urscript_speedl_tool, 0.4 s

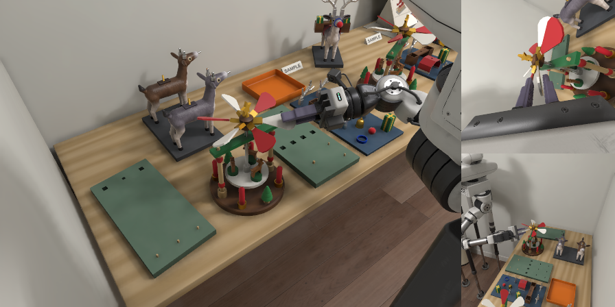R 106 452 601, -98 19 -10, 11 83 54, 20. Base. Camera 679, -3 67 74, 100 4 0

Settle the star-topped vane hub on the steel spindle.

speedl(in_tool([-0.005, -0.028, -0.093, -0.01, -0.11, -0.10]), a=5)
rq_move(208)
set_base([0.000, 0.000, 0.000])
